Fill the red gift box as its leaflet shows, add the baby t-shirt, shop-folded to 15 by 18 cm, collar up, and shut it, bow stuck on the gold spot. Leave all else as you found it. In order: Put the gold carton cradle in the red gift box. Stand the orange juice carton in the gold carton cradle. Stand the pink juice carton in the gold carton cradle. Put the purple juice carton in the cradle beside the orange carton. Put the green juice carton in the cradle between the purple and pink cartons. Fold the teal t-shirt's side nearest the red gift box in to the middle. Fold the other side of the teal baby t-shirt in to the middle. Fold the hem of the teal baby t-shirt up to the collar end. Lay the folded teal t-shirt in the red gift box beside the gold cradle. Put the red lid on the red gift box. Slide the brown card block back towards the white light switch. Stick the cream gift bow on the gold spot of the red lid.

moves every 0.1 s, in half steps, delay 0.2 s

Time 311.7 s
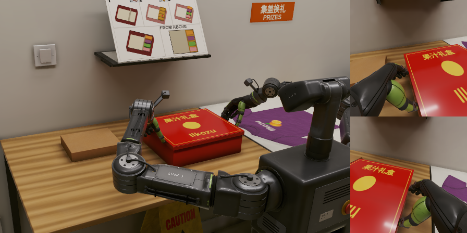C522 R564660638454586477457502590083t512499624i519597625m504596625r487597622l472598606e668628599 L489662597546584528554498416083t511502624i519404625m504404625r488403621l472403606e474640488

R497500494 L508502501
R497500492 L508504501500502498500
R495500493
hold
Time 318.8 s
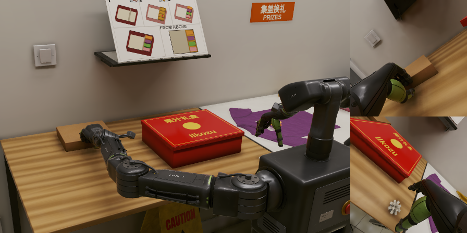C522 R595659596500600500443500582096t515488623i522604625m504606625r487602623l473600604e685619589 L429678608473582550538557427014t515467624i521439625m504439625r488438621l472437609e476648494

Rr502471450l504459452
Rr501494471l501487460
Rl500502483
Rl501500496
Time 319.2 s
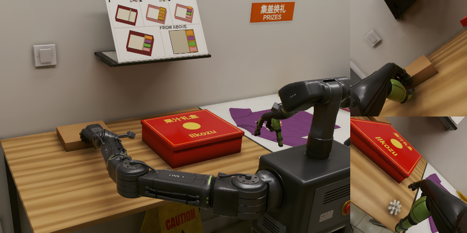C522 R595659596500600500443500582096t515488623i524605624m506606625r490540572l479537571e685619589 L429678608473582550538557427014t515467624i521439625m504439625r488438621l472437609e476648494

Rr500500498l501500498
R502500498t500502501i500498501m500497500r500500499 L503496495
R502508498500504500500l500500498 L508494487
R501516496500508502500t500506501i500494501m500495500e496496501 L515492476
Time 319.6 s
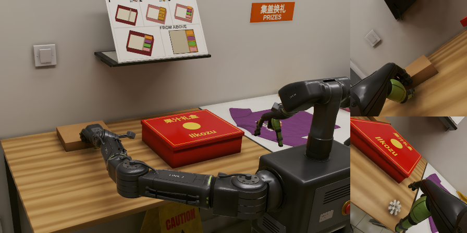C522 R595659596500600500443500582096t515488623i524605624m506606625r490540566l479539561e685619589 L429678608473582550538557427014t515467624i521439625m504439625r488438621l472437609e476648494

R501524494500510502500m500495500l500500499 L521490463
R501528494500512500500t500506501m500495500 L526484454t500501500i500499500m500499500r500499500l500499500
R501528496498510500500i500502499m500495500 L528480454498500498500
R499522496500508500500m500495500 L528476458495500497500t500503500i500497500m500497500r500497500l500496500
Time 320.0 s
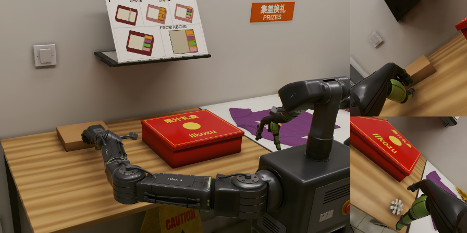C522 R595664595500600500448500586091t515493624i524596627m506600625r490540566l479539560e684619590 L432677602473582550538557427014t515467624i521439625m504439625r488438621l472437609e474649488

R502518498i500504498 L529472460493500495500l500497500e494476458
R502514500i500499498 L529470462491502495500t500504500i500496500m500496500r500496500l500496500
R502512500t500501499i500509498 L529468462489502495500i500497500
R502512498t500503500m500499500 L529468462489500495500t500505500i500495500m500496500r500496500l500496500
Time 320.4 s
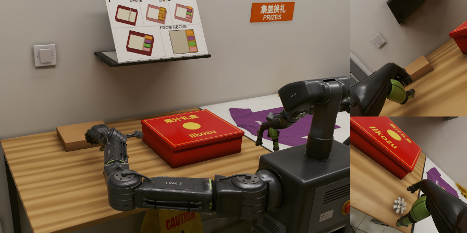C522 R595669595500600500453500588083t515497625i523595627m506595625r490540566l479539560e682620591 L437672593475584548539554425019t515470624i521437625m504436625r488436621l472433609e473647477

R502510498t499500500i500505499 L529468462491500495500
R502510498t500503501i500495501m500497500r500500499l500501499 L529468462491500495500t500505500i500495500m500496500r500496500l500495500
R502512500t500502500i500495500m501499500r500501500l500500499 L529466462491502495500i500497500
R502512500t500501500i501500500m500499500 L529468462491502495500t500504500i500496500m500495500r500495500l500495500
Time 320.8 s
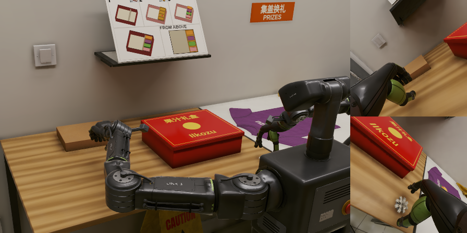C522 R595672595500600500453500588083t515498625i523599626m506594625r490540566l478539560e682621592 L444665583478589541541546422029t515475624i521431625m504431625r488431621l472429609e472642469

R502512500t500506500i500504499m500497500r500500499l501500499 L529468464489500495500
R502510498t500501499i501503498m500499500r500499500l501500500 L528470466489500495500t500503500i500497500m500497500r500496500l500497500
R502508498t500499500i500504499m500499500 L522474471494500497500m500498500
R502504498t500505500i500502499m500497500r500500499l500500499 L515482480495500497500
